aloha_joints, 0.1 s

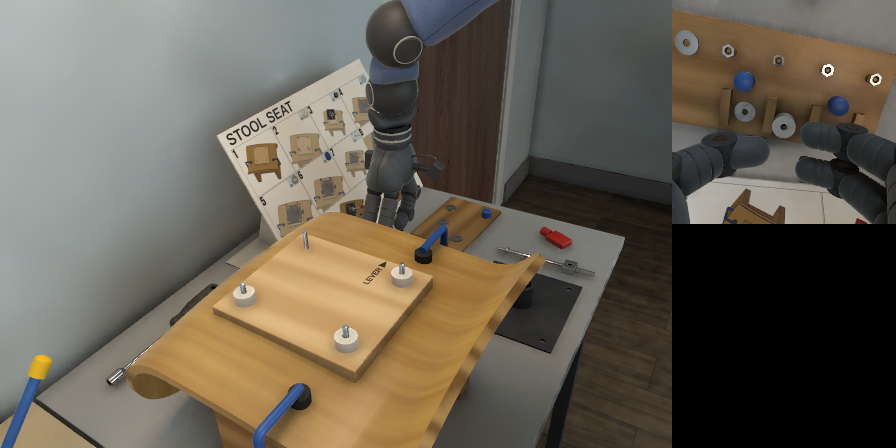R joints 27 120 -65 106 -51 17 47, 292 -895 54, 0 0 -100, 75 66 0, 21, tips 0 -23 159, 15 21 161, -15 20 160. Torso joints 600. Base. Camera 601 -107 625, -21 -81 -54, -95 29 -7
[0.465, 2.103, -1.130, 1.842, -0.882, 0.298, 0.818, 0.14, 0.000, -0.023, 0.159, 0.015, 0.021, 0.161, -0.015, 0.020, 0.160, 0.600, 0.000, 0.000, 0.000]

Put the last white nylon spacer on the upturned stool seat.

[0.464, 2.081, -1.155, 1.838, -0.859, 0.278, 0.812, 0.14, 0.000, -0.023, 0.159, 0.015, 0.022, 0.161, -0.015, 0.020, 0.160, 0.600, 0.000, 0.000, 0.000]
